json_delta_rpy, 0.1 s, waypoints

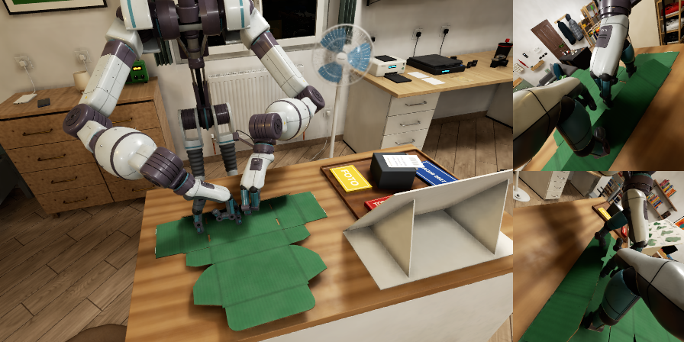R 731 -29 22, 17 0 -99, -2 100 0, 65, tips 21 0 153, 22 117 154, 9 54 93. L 706 82 40, 8 -4 -100, -90 43 -9, 27, tips 25 -26 132, 25 -91 135, 9 -54 93. Base. Camera 1359 -29 640, -80 16 -57, 23 97 -5

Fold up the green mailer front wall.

{"right": {"position": {"x": -1.4, "y": -0.7, "z": -18.4}, "rotation": {"roll": -0.1, "pitch": 1.0, "yaw": 0.2}, "grip": 0.55, "thumb": {"thumb_x": 5.6, "thumb_y": -0.4, "thumb_z": 0.2}, "index": {"index_x": 2.8, "index_y": 2.4, "index_z": 0.1}, "middle": {"middle_x": 0.0, "middle_y": 0.0, "middle_z": 0.1}}, "left": {"position": {"x": -22.5, "y": -0.6, "z": 11.6}, "rotation": {"roll": -0.1, "pitch": 0.0, "yaw": -0.1}, "thumb": {"thumb_x": -2.0, "thumb_y": -1.1, "thumb_z": -0.4}, "index": {"index_x": -0.1, "index_y": 0.1, "index_z": -0.2}, "middle": {"middle_x": 0.0, "middle_y": 0.0, "middle_z": 0.3}}, "base": {"forward": -0.3, "left": 0.2, "turn_left": 0.0}}
